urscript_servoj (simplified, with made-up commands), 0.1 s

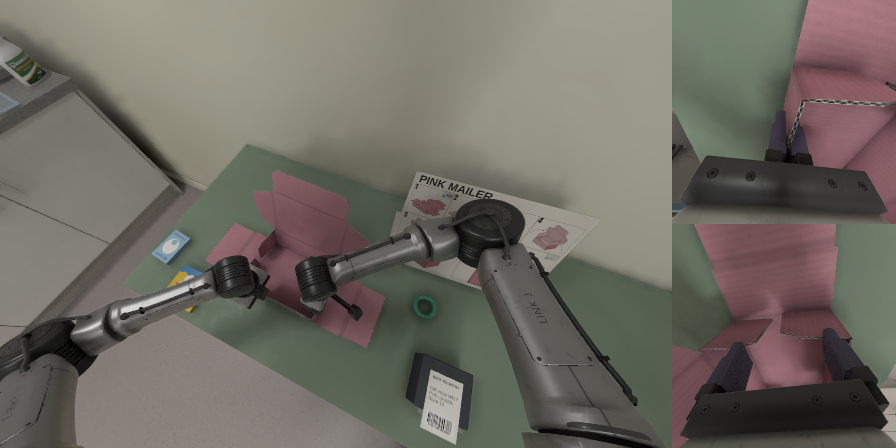R joints 76 10 -107 113 67 -80 41, 345 38 91, 5 -2 -100, -91 41 -5, 87. L joints 38 52 -69 124 52 -88 -49, 356 225 46, 1 0 -100, 90 -43 1, 2. Torso joints 361. Base. Head 0 62. Camera 224 1 712, 47 0 -88, 0 -100 0
right: servoj([1.3321, 0.1755, -1.8670, 1.9674, 1.1779, -1.3943, 0.7200])
right: rq_move(19)
left: servoj([0.6596, 0.9157, -1.2048, 2.1725, 0.9149, -1.5343, -0.8565])
left: rq_move(249)
set_torso([0.361])
set_base([0.000, 0.000, 0.0000])
set_head([0.0023, 1.0806])

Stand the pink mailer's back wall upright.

right: servoj([1.3032, 0.1890, -1.8669, 1.9437, 1.1884, -1.3572, 0.6908])
right: rq_move(41)
left: servoj([0.6586, 0.9158, -1.2012, 2.1702, 0.9216, -1.5392, -0.8455])
left: rq_move(254)
set_torso([0.360])
set_base([0.000, 0.000, 0.0004])
set_head([0.0050, 1.0804])
